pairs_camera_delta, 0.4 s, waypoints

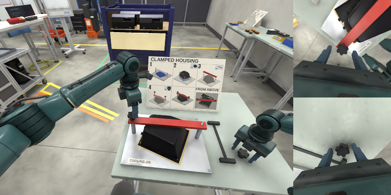R 408 237 563, 1 78 62, 56 51 -65, 60. L -59 51 557, 0 77 63, 38 58 -72, 65. Base. Head -9 40. Camera 563, 0 -77 -64

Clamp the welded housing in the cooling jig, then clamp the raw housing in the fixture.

R: position x=+0 y=+0 z=+0 rotation rx=+0.5 ry=-0.3 rz=+0.3 grip=-34 | L: position x=+0 y=+0 z=+0 | base forward=+0 left=+0 turn_left=+0.0
